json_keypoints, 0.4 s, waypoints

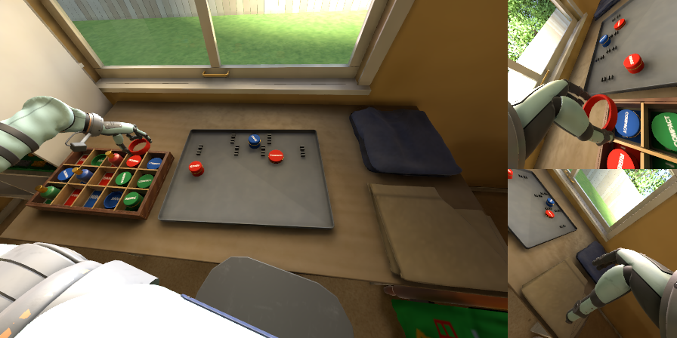R 298 -363 342, -1 0 -100, 92 39 -1, 81, tips 13 -10 103, 18 89 104, 3 90 105. L 395 548 126, 1 0 -100, -84 54 -1, 41, tips 13 -3 105, 13 -75 106, 5 -37 53. Camera 156 27 550, 51 22 -83, 32 -95 -6
{"right": {"points": [298.7, -362.5, 462.1, 251.4, -382.1, 342.5, 344.3, -343.3, 341.8], "thumb": [12.6, -10.4, 103.3], "index": [17.8, 89.0, 104.3], "middle": [3.4, 89.6, 105.3]}, "left": {"points": [393.7, 548.1, 245.6, 369.0, 564.3, 125.3, 420.5, 531.4, 125.8], "thumb": [13.0, -2.6, 104.7], "index": [13.1, -75.4, 105.7], "middle": [5.3, -37.4, 53.3]}}

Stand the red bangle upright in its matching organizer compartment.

{"right": {"points": [298.7, -362.6, 462.1, 251.4, -382.1, 342.5, 344.2, -343.3, 341.7]}, "left": {"points": [292.5, 666.6, 227.1, 273.2, 679.2, 107.1, 312.1, 654.6, 107.1], "thumb": [12.8, -12.4, 105.0], "index": [13.5, -66.4, 106.4]}}
